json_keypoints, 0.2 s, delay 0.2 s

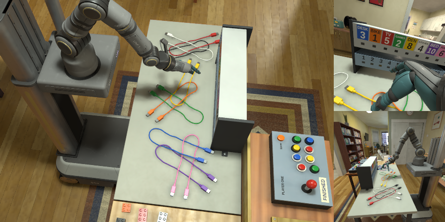R 481 63 134, 21 49 -84, 95 -31 6, 61, tips 13 -11 103, 13 89 104, 5 37 63. Base. Camera 496 -831 1262, -6 51 -86, 99 12 0
{"arm": {"points": [456.0, 4.0, 235.5, 443.1, 75.4, 131.8, 519.8, 50.4, 136.5], "thumb": [12.7, -10.6, 103.2], "index": [13.2, 88.9, 103.9], "middle": [5.3, 36.8, 62.8]}, "base": [0.0, 0.0, 0.000]}

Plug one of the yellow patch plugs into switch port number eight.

{"arm": {"points": [430.3, 43.0, 218.1, 416.8, 138.4, 136.1, 494.0, 115.3, 136.1], "thumb": [12.6, -10.3, 103.3], "index": [13.7, 89.0, 104.3], "middle": [5.1, 36.2, 63.2]}, "base": [-0.1, 0.0, 0.000]}
